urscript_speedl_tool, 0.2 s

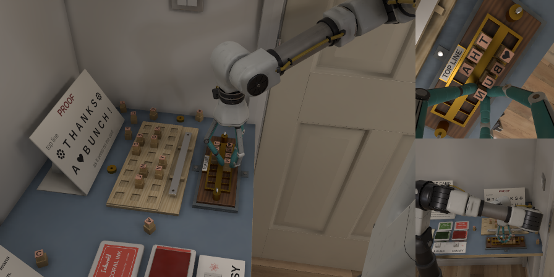R 90 640 674, 7 100 0, 99 -7 -9, 10, tips 0 -19 201, 7 4 200, -6 4 200. Base. Camera 691, 3 64 77, 100 -5 0

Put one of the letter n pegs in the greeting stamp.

speedl(in_tool([0.000, 0.000, 0.000, 0.00, 0.00, 0.00]), a=5)
rq_move(255)
set_thumb([0.000, 0.000, 0.000])
set_index([0.000, 0.000, 0.000])
set_middle([0.000, 0.000, 0.000])
set_base([0.000, 0.000, 0.00])
